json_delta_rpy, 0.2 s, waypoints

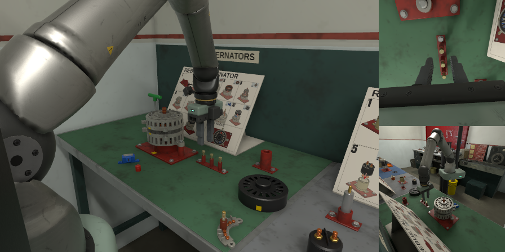R 467 -406 88, 0 0 -100, 44 -90 0, 32. Base. Camera -272 -118 404, 90 -29 -32, -31 -95 -1

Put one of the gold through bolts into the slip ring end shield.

{"arm": {"position": {"x": 0.2, "y": -0.1, "z": -20.8}, "grip": 0.17}}
